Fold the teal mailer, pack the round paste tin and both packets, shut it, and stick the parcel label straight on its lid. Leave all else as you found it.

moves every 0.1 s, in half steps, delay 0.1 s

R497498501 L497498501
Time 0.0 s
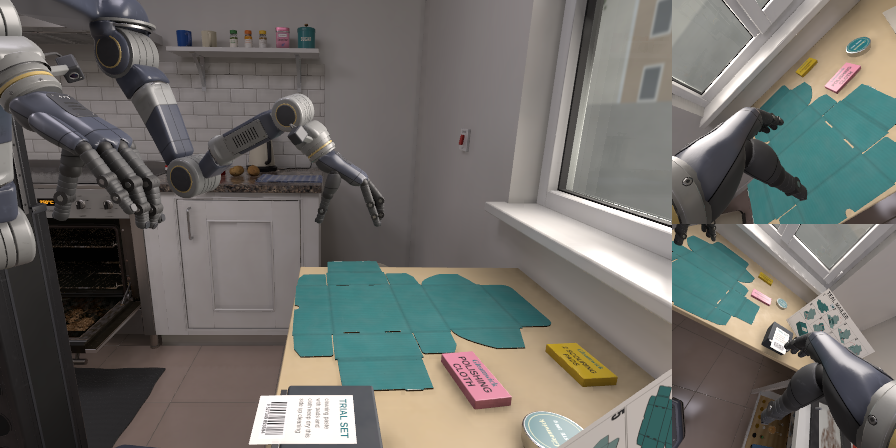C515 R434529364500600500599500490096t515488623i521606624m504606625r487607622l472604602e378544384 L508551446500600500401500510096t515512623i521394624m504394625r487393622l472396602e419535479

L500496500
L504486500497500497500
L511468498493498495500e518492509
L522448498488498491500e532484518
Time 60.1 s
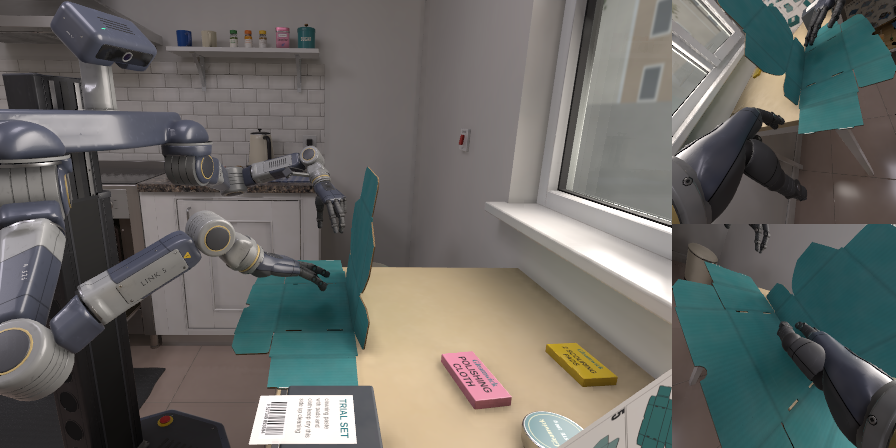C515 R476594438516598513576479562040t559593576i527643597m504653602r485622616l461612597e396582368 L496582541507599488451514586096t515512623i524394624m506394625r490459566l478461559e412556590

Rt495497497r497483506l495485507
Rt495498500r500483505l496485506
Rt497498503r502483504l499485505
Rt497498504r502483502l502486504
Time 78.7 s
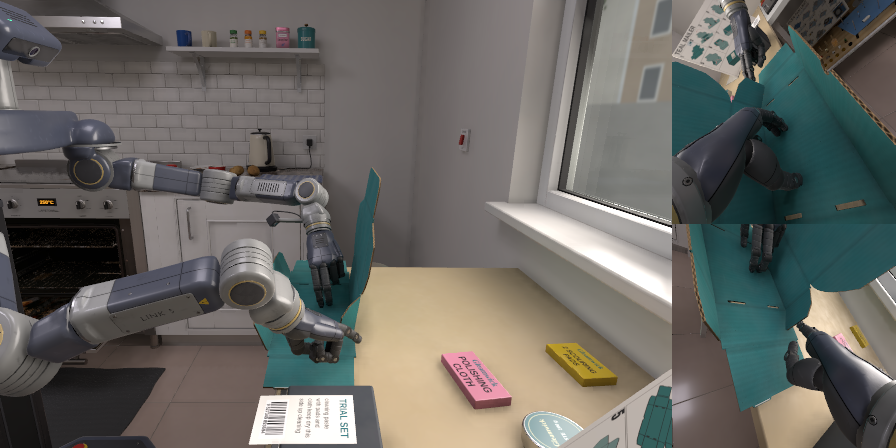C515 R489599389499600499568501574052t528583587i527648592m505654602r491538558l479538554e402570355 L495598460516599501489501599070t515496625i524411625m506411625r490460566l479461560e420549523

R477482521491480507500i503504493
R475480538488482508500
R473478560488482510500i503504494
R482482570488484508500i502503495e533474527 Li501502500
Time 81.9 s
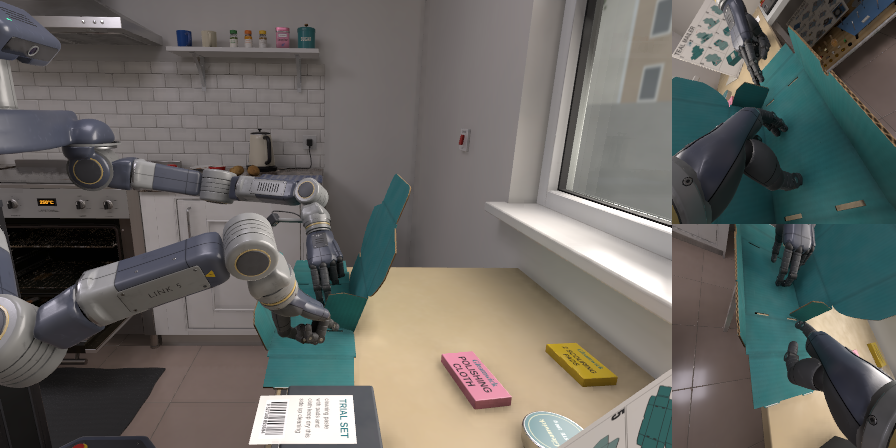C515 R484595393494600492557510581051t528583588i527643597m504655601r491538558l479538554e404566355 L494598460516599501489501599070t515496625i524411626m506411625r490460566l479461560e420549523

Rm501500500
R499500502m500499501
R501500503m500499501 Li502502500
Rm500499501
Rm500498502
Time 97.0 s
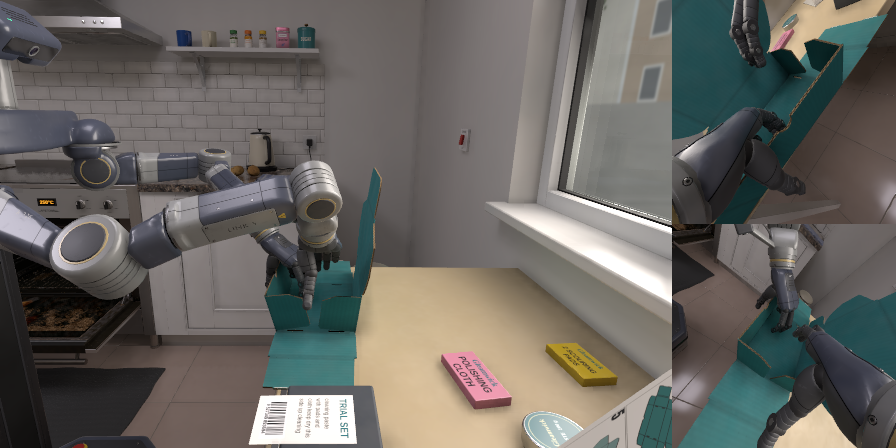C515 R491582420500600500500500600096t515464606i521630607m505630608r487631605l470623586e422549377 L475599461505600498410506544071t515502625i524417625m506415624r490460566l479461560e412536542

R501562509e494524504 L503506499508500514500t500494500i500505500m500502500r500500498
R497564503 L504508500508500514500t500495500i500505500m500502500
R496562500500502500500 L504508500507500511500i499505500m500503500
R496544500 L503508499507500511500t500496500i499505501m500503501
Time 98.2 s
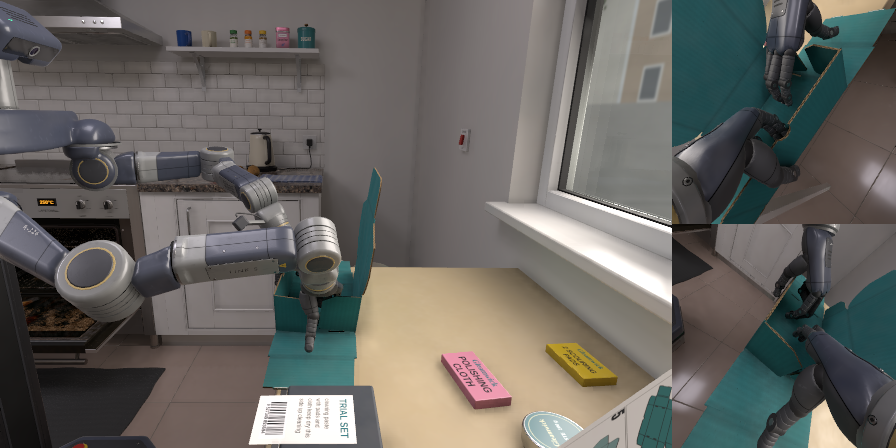C515 R491600421500600500501500600096t515464606i521630607m505630608r487631605l470623586e420557378 L478598460494600502410494543042t516484625i524427626m506427625r490459563l478461557e416535537

R497500503 Lt500496499i499510499m500504500r500500497
Lt500498500l500500498
Lm500502500
hold
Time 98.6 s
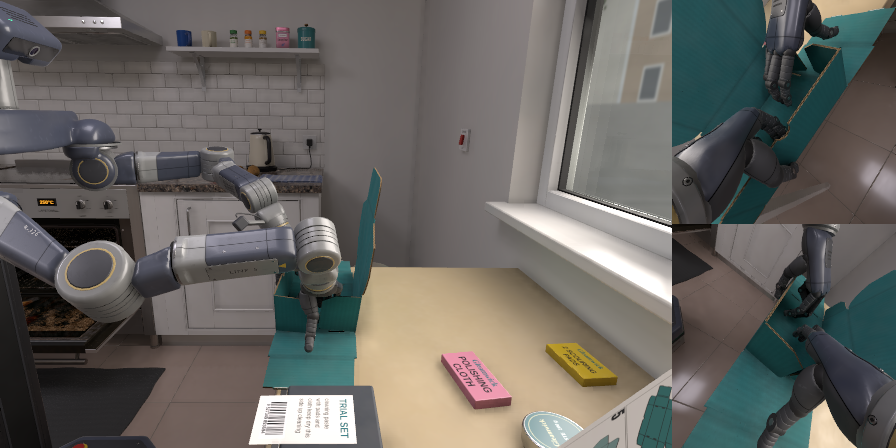C515 R490600421500600500501500600096t515464606i521630607m505630608r487631605l470623586e420557378 L478598460494600503410493543032t516481624i524434625m506432625r490459560l479460554e416535536

Lt499500500i500504500r500500501l500500501
Lt500501500r500500502l500500502
R497502501 Li500503500
R497504501 Lr500500502l501501502
R494504500 Lr500500502
R491504501 Lm500499501l500500502
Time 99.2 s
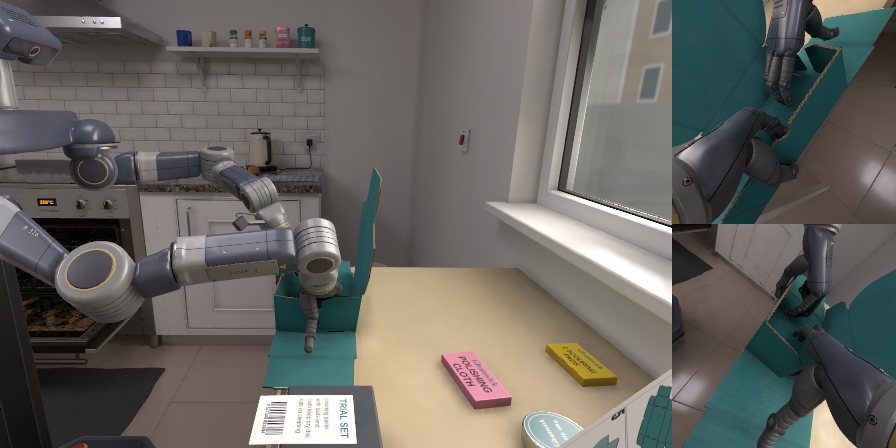C515 R490600422500600500501500600096t515464606i521630607m505630608r487631605l470623586e420557378 L478598460494600503410493543033t516482624i524435626m506433625r490459562l479460556e416535536

R489506500 Lr500500501l500500501
R489504500 Lt500501500l500500501
R494502500 Lr500500501
hold
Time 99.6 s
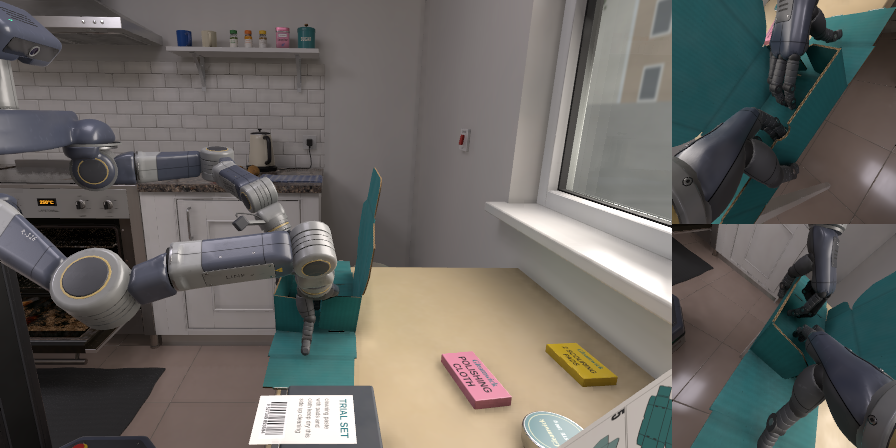C515 R489602422500600500501500600096t515464606i521630607m505630608r487631605l470623586e419559376 L478598460494600503410493543033t516482624i524435626m506432625r490459564l479461558e416535536

hold
hold
L493510502504502506500e505496491
L495508502505502508500
R496500500 L495508502505500510500
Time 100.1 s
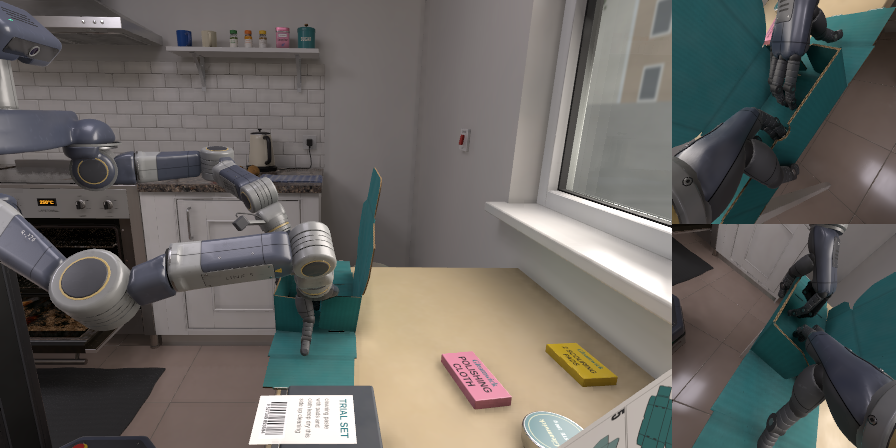C515 R489602422500600500501500600096t515464606i521630607m505630608r487631605l470623586e419559376 L478598460493600503410492543034t516483624i524435626m506432625r490459564l479461558e416534536

R494502500 L493508502505500508500
R492502499
R491502501 L493508502502500505500
R491502501
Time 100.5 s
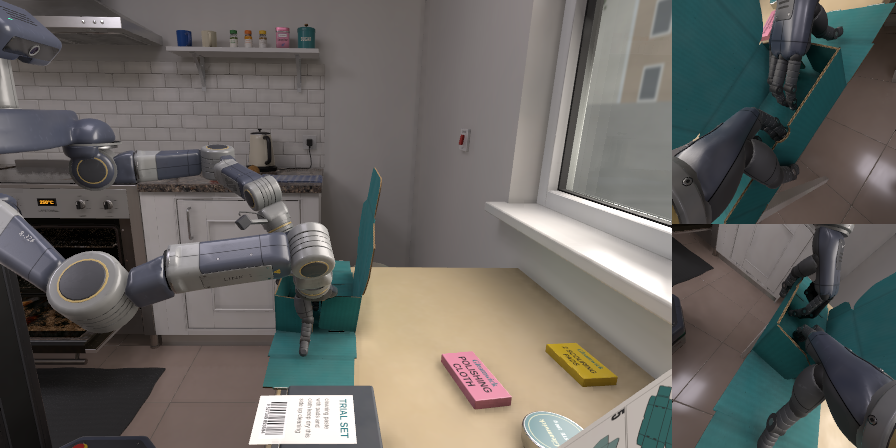C515 R488602421500600500502500600096t515464606i521630607m505630608r487631605l470623586e418561375 L478598460489599506411488543034t515483624i524435626m506432625r490459564l479461558e417533534

R493502502
R496502500
hold
hold
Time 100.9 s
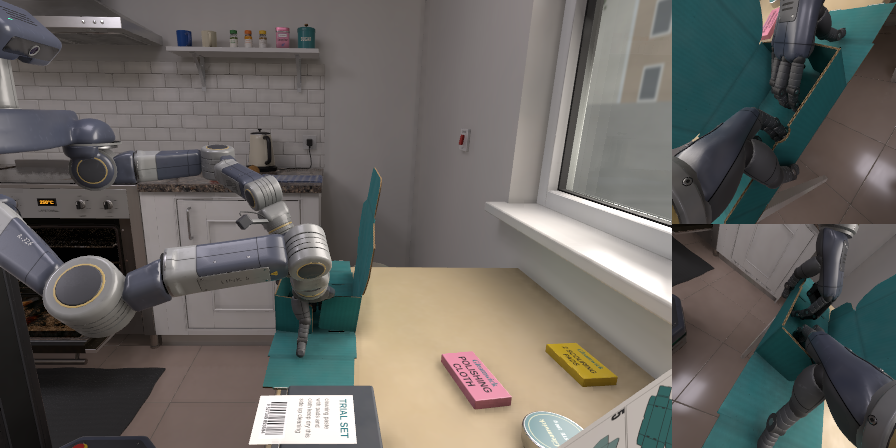C515 R487603422500600500501500600096t515464606i521630607m505630608r487631605l470623586e418561375 L478598460489599506411488543034t515483624i524436625m506432625r490459564l479461558e417533534

hold
R497496501501500503500
R497492501502500505500
R500492500502500507500
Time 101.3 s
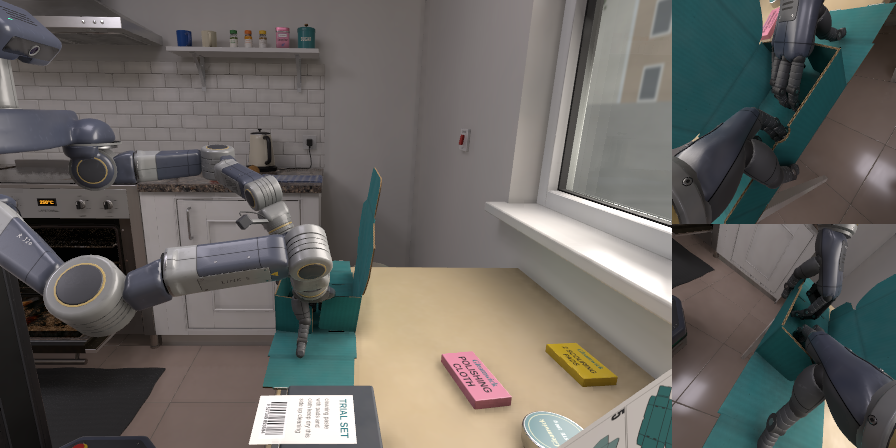C515 R487602422498600501501499600096t515464606i521630607m505630608r487631605l470623586e418561375 L478598460489599506411488543034t515483624i524436625m506432625r490459564l479461558e417533534

R500494500502500507500
R496498500500500504500
R491502501
R491504501
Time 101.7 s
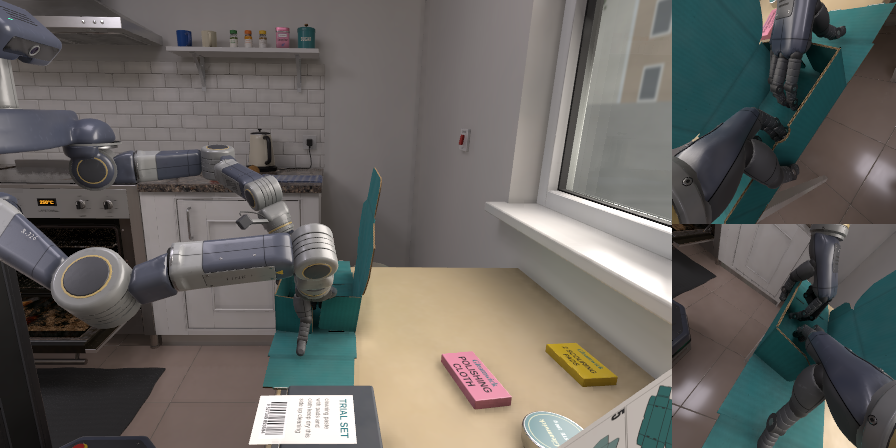C515 R486602422494600502502498600096t515464606i521630607m505630608r487631605l470623586e419559377 L478598460489599506411488543034t515483624i524436625m506432625r490459564l479461558e417533534

R492504499
R492504499
R491504501
R493502502
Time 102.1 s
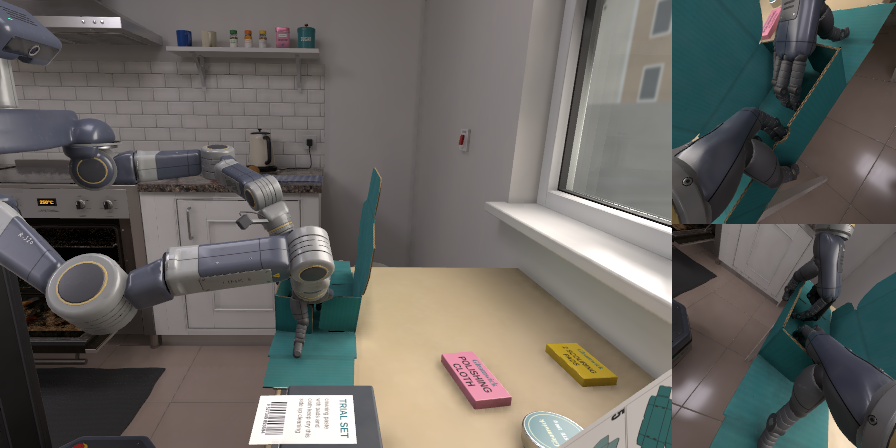C515 R485603422494600502502498600096t515464606i521630607m505630608r487631605l470623586e418561376 L478598460489599506411488543034t515483624i524436625m506432625r490459564l479461558e417533534

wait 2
R498500499
R498504499
R497506501
R497506501
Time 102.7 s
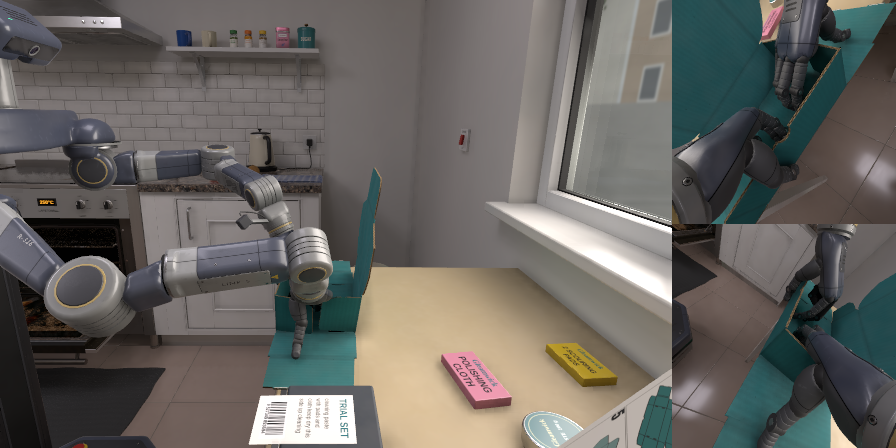C515 R485603422494600502502498600096t515464606i521630607m505630608r487631605l470623586e418562375 L478598460489599506411488543034t515483624i524436625m506432625r490459564l479461558e417533534

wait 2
Rm499500501
R497506501
R497508501
R498510499 L494506504500500500500
L492504504498500495500
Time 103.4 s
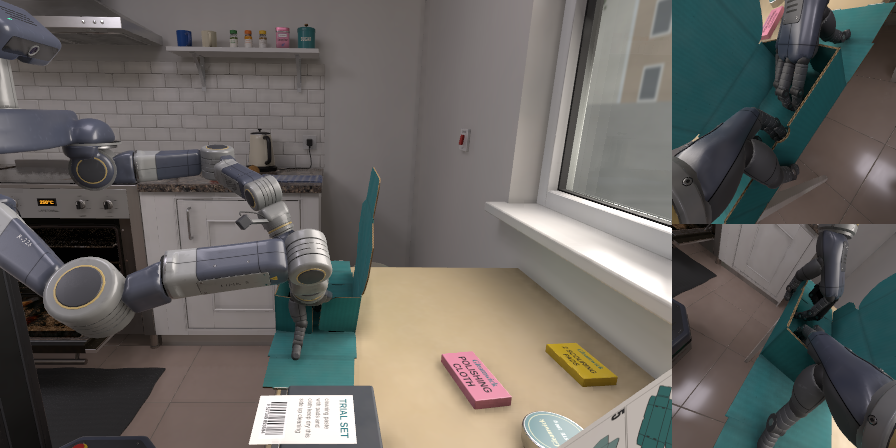C515 R485604422495600502501498600096t515463606i521630607m504631608r487631605l470623586e417562375 L478598460489599506411487543034t515483624i524437625m506432625r490459564l479461558e417533534

L492502504496500492500
L495498502495500492500
L497494503495500492500t500499500i500501500m500501500
Rm499499501 L497492503495500490500
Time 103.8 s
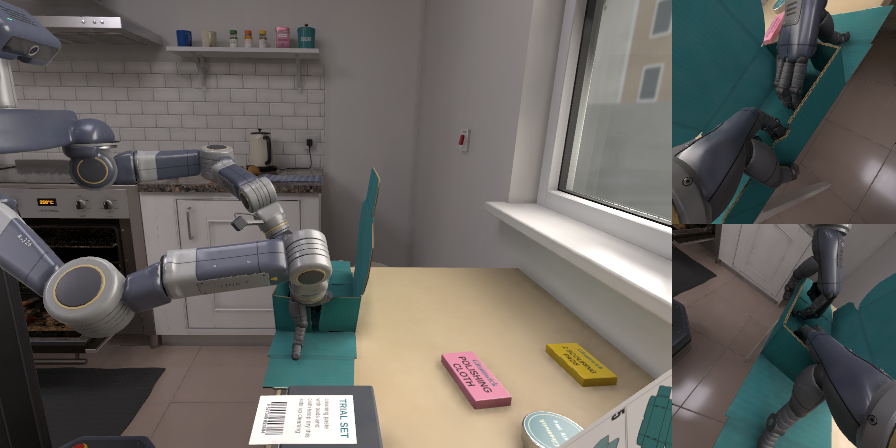C515 R485604422495600502501498600096t515463606i521630607m504631608r487631605l470623586e418562375 L477598460494600503410494543033t515483624i524438625m506432625r490459564l479461558e416534537

L492470499495500492500t499501500i500484500m500490500r500501502l500500501e493486512
L485432499t499503500i500482500m500488500e491460512
L486402503501500498500i500486500l500500501e490448509
L493396508e488452508
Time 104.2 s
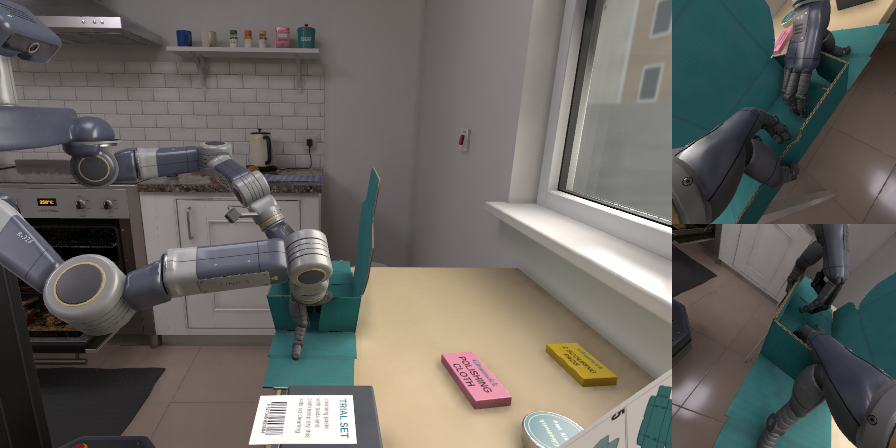C515 R485604422495600502501498600096t516463606i521630607m504631608r487631605l470623586e417561375 L476590460500600500410500543043t515484624i524426626m506425626r491460566l479461559e414529540

Rm499498502 L506414530e483462517
L514450565e474486535
Rt499501501 L519482592499502502500e467510548
L522504602498508499500e464524551
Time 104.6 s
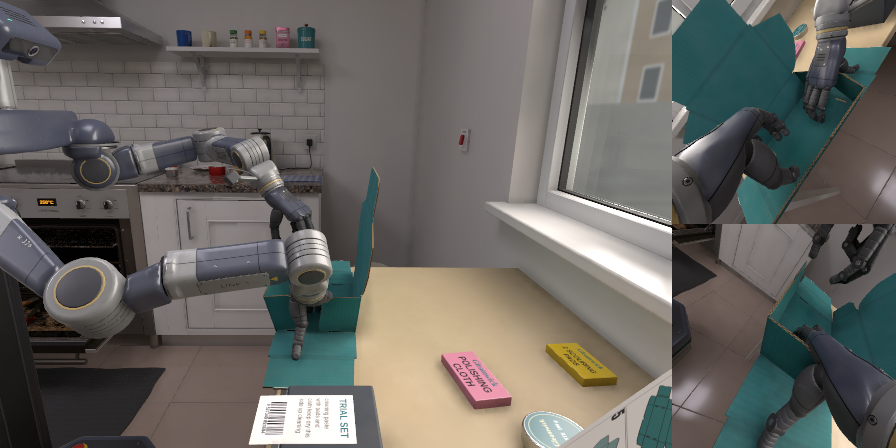C515 R485604422495600502501498600096t515463606i521630607m504631608r487631605l470623586e418562375 L477573470501600501410500544050t515486624i524421625m506421625r491460566l478461559e407523548

Rm499497502 L523514603499512497500
L524514601497514497500
L522514602497516497500
L522514602499516497500e472540528
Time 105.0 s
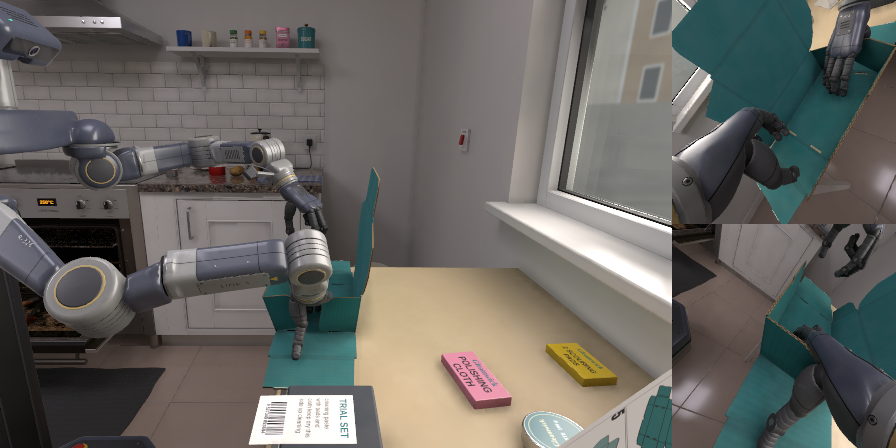C515 R485604422495600502501498600096t515463606i521630607m504631608r487631605l470623586e418562375 L482575490502600499414502550050t515486624i524421625m506421625r491460566l478461559e401529556

L522516602499516497500e478532519
Re503498503 L522514600500518496500e485534511
L522514600500518496500e492536504
Rm499497502 L522514600499518497500e502528494
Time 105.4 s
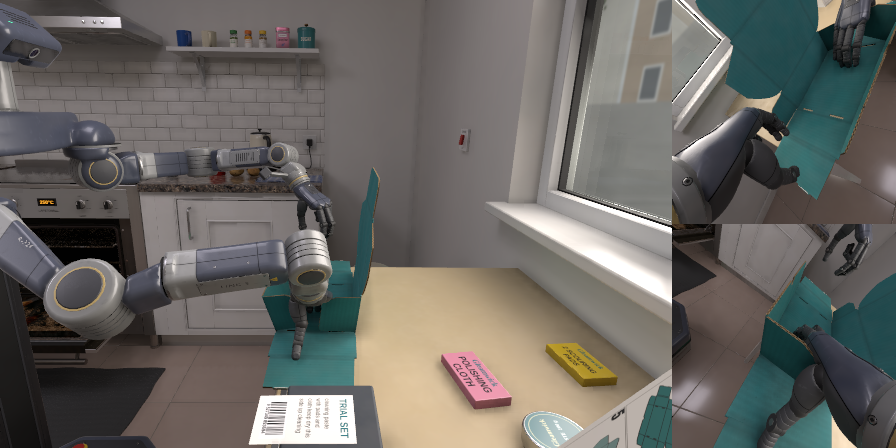C515 R485604422495600502501498600096t515463606i521630607m504631608r487631605l470623586e418562375 L487578512504600497421505561050t515486624i524421625m506421625r491460566l478461559e396537561

L515514578499514497500e507518492
L506506534
hold
L499498497
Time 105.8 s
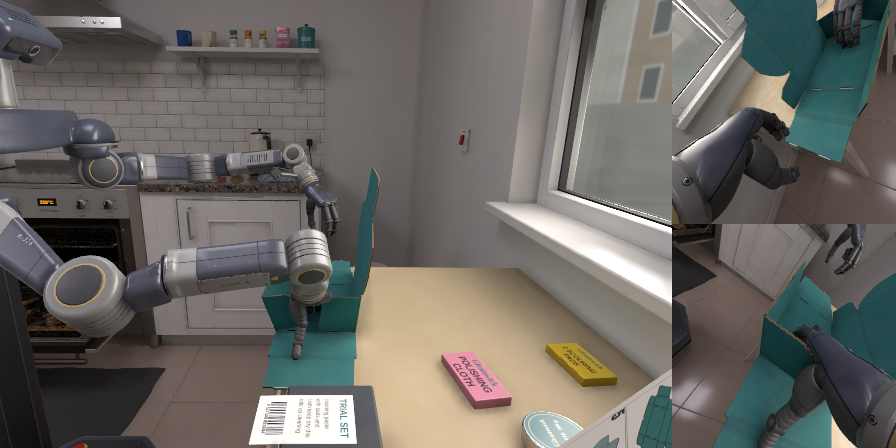C515 R485604422495600502501498600096t515463606i521630607m504631608r487631605l470623586e418562375 L491581528505600495427507568050t515486624i524421625m506421625r491460566l478461559e396541561

hold
Rm499496502 Lt502483501i497487500m498485501r499502493l501501495
Lt503477499i497485499m498483501
Lt505465490i499483498m498483500r500502494
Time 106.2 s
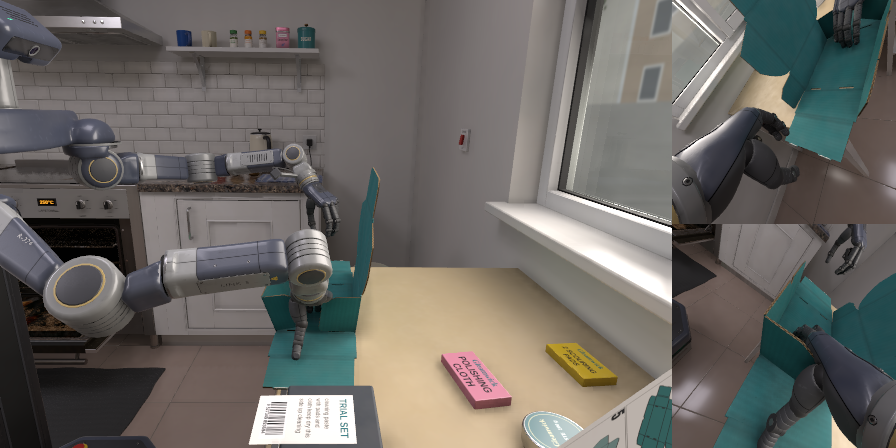C515 R485604422495600502501498600096t515463606i521630607m504631608r487631605l470623586e418562375 L491581528505600495427507568050t515482624i523418626m506417626r490461565l479461558e396541561

Lt506463483i502483497m500483499
Rt499502502 Lt506466478i502483496m500483497
Rm499496503 Lt506473476i502484494m500483496
Lt505479479i502484493m500483495
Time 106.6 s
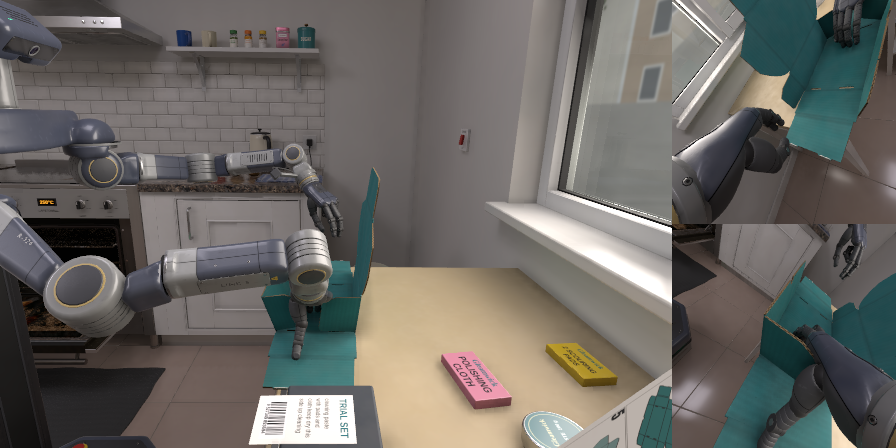C515 R485604422495600502501498600096t515463606i521630607m504631608r487631605l470623586e418562375 L491581528505600495427507568030t522438609i523394623m505393625r490463559l479462554e396541561

Lt503487486i502485492m500483494
Li501485491m500484492
Li501486490m500484491
Li501487490m500487492
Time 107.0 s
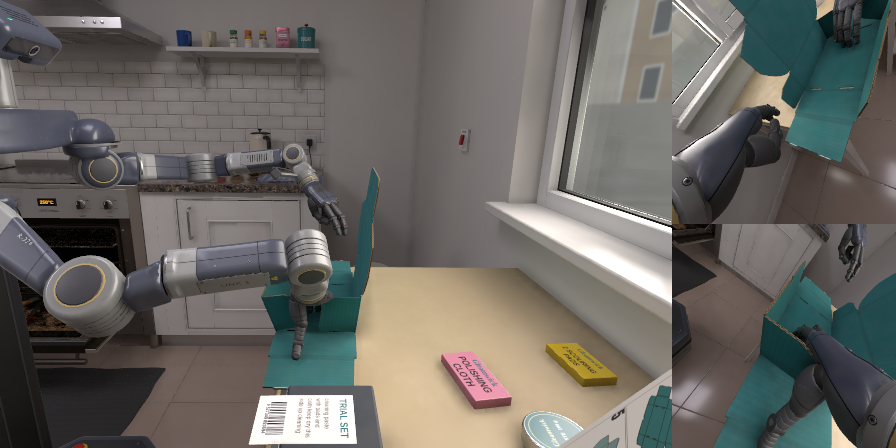C515 R485604422495600502501498600096t515463606i521630607m504631608r487631605l470623586e418562375 L491581528505600495427507568030t527418589i525374613m504371618r490463559l479462554e396541561

Li501489490m500491495
Li501492491m500494496
R498508499497500501500m499495503 Li501495494m500495497
R498506499493500502500 Lm500495497
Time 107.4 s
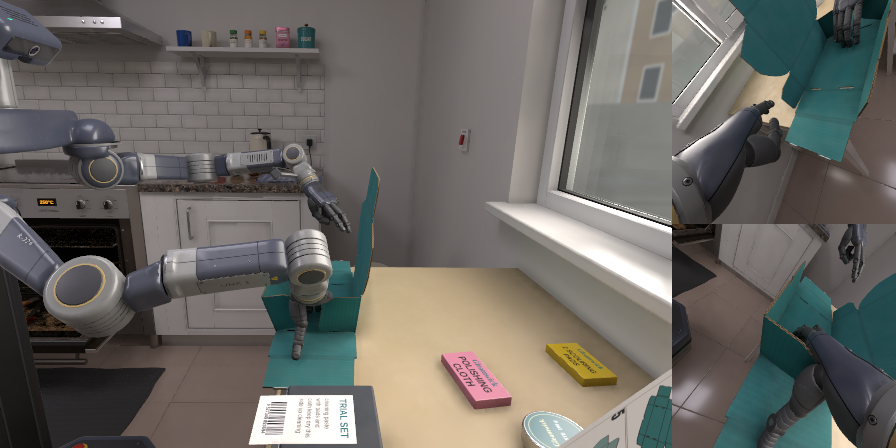C515 R485604422495600502501498600096t515463606i521630607m504631608r487631605l470623586e418562375 L491581528505600495427507568044t527417588i526359600m504357610r490463559l479462554e396541561

R496504499491500501500 Lm500496498
R496504499489500500500 Lt500500501m500496497
R497506497490502503500t501499499 Lt500500502m500495496
R497506497 Lt500500503m500496496
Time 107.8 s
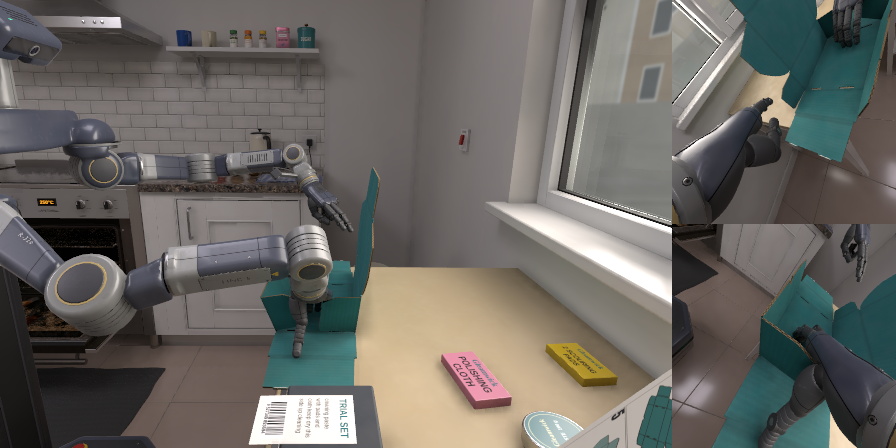C515 R485603422495600498501502600096t514465608i521630607m504631608r487631605l470623586e418561375 L491581528505600495427507568048t527417588i527357597m504350605r490463559l479462554e396541561

Lt500500504
Lt500500499
Lt500500496
Rt506506508
